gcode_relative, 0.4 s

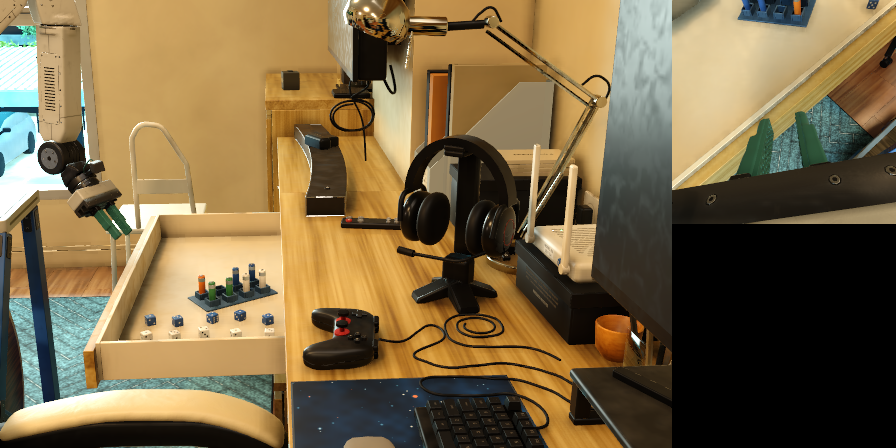R 322 -433 97, -35 -61 -71, -87 50 0, 26. Camera -1417 -785 651, 95 -8 -30, -8 -100 0

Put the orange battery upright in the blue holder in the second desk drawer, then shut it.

G91 G1 X16.8 Y14.1 Z-53.0 A0.1 B-0.4 C-0.5 S25.6
